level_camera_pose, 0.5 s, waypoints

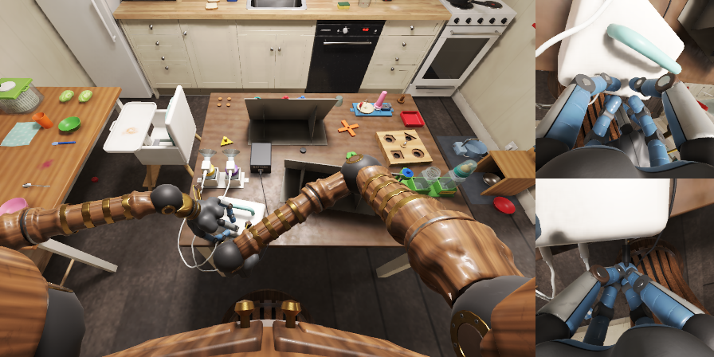R -89 899 216, 4 97 22, 47 17 -87, 0, tips 0 -5 179, 6 4 182, -7 7 183, -13 -5 185. L -139 803 309, 46 88 7, 37 -27 89, 26, tips 0 23 179, 22 0 178, 0 -23 178, -23 0 179. Base. Head 0 57. Camera 938, 0 84 54, 100 0 0
R478725304504597522547517413000t500500500i500500500m500500500r500500500 L465701327546588507537473589026t500500500i500500500m500500500r500500500 B500500500 E500500

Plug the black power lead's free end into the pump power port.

R478725304505597522546518413000t500513492i477496487m507475486r529505484 L465703327546588507537474589027i528492509r500501500 E499500
